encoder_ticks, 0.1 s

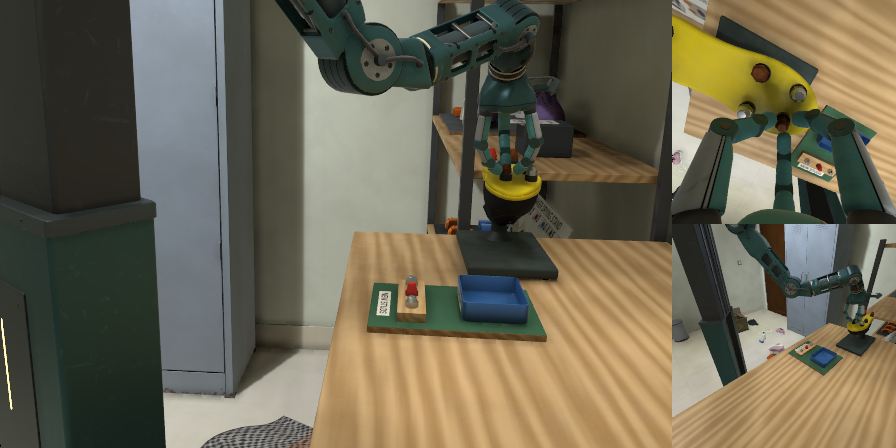R joints 17 33 75 32 -77 128, 617 -106 1009, 11 -2 -99, -82 -57 -8, 21, tips 0 -19 152, 17 10 152, -16 9 151. Torso joints 814. Base. Camera -434 -690 1207, 71 66 -25, 68 -73 1
2245,2426,2905,2413,1173,3500,21,0,-19,152,17,10,152,-16,9,151,814,0,0,2048

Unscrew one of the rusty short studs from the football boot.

2204,2379,2980,2209,1291,3854,22,0,-20,153,18,10,152,-17,9,152,814,0,0,2048
